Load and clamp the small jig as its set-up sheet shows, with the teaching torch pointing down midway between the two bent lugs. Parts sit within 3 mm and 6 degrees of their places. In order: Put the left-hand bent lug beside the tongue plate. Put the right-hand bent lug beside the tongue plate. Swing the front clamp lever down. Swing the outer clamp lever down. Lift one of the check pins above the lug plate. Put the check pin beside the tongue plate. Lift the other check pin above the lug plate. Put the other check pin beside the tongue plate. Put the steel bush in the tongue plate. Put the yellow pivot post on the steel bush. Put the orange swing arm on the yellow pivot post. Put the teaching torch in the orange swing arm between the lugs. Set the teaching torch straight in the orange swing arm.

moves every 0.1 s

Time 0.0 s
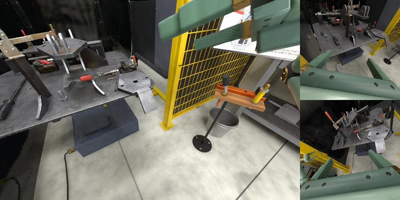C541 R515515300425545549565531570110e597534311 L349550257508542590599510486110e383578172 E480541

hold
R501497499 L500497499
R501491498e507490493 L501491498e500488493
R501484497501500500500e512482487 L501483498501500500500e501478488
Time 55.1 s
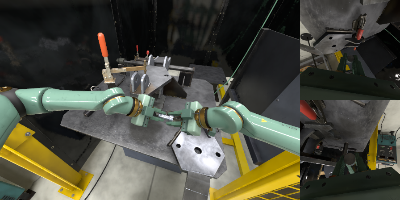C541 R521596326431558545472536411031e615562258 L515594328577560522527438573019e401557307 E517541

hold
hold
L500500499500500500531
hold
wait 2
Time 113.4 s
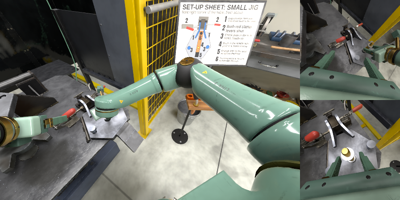C546 R443617339460578547577502564055e531549324 L414584305491571570599500512090e370537214 E476546

R516468487e515475506
R524470492499498500500e524477507
R533476500498497499500
R541481507497495499500
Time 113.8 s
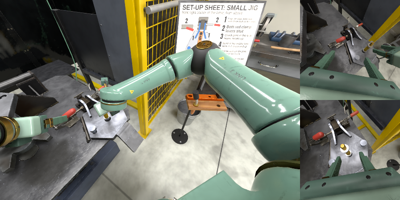C546 R453605336458579545575502566055e542539328 L414584305492571570599500512090e370537214 E476546

R545485511496494499505
R550487515496494499500
R555489518496493498504
R557491521495492498500e564492490
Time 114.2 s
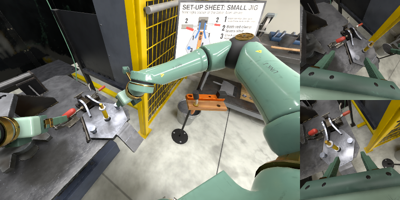C546 R474599342455581537569504573064e568536328 L414584305492571570599500512090e370537214 E476546

R558493522495492499500e562493484
R558494522495492499500
R558494523496492498505
R558497522496492498500
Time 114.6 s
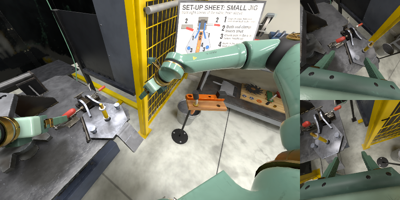C546 R499596352453584526559508580069e593534320 L414584305491571570599500512090e369537214 E476546

R559498522496492498500
R559499521497492498500
R560499520498491498500
R560501518498491497500
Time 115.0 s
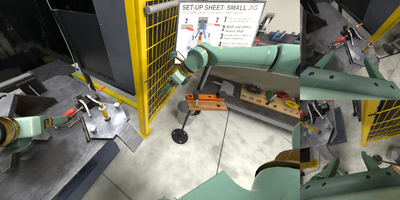C546 R524596361452586517549510587069e608536310 L414584305491571570599500512090e370537214 E476546

R561504517498491497500
R560505516499491497500
R561507516499491497500
R561509514500490496500
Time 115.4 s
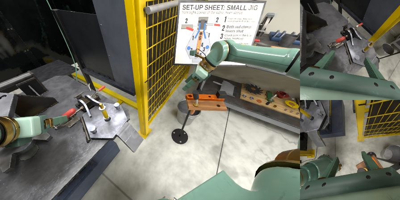C546 R551598368453588509537510592069e615539304 L414584305491571570599500512090e370537214 E476546

R561510513501490496500
R561512511502490496500e503500497
R561514510502490495500e500499499
R561513510503490495500
